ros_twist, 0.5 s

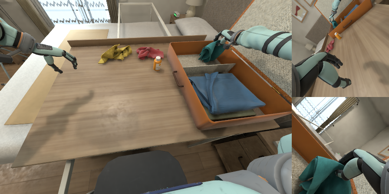R 702 -532 127, 47 -5 -88, 88 0 47, 7, tips 10 32 103, 17 50 105, 4 52 105. L 554 270 134, 0 0 -100, -43 90 0, 44, tips 13 -11 105, 18 -68 105, 4 -67 105. Base. Head -9 46. Camera 170 -13 431, 54 -10 -83, -15 -99 3

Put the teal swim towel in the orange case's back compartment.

right_twist: {linear: {x: -0.050, y: 0.001, z: -0.052}, angular: {x: 0.00, y: 0.09, z: 0.00}}
right_gripper: {position: 0.000}
right_thumb: {thumb_x: 0.000, thumb_y: 0.000, thumb_z: 0.000}
right_index: {index_x: 0.000, index_y: 0.000, index_z: 0.000}
right_middle: {middle_x: 0.000, middle_y: 0.000, middle_z: 0.000}
left_twist: {linear: {x: 0.000, y: 0.000, z: 0.000}, angular: {x: 0.00, y: 0.00, z: 0.00}}
left_gripper: {position: 0.044}
left_thumb: {thumb_x: 0.000, thumb_y: 0.000, thumb_z: 0.000}
left_index: {index_x: 0.000, index_y: 0.000, index_z: 0.000}
left_middle: {middle_x: 0.000, middle_y: 0.000, middle_z: 0.000}
cmd_vel: {linear: {x: 0.000, y: 0.000}, angular: {z: 0.000}}
head: {pan: 0.00, tilt: 0.00}
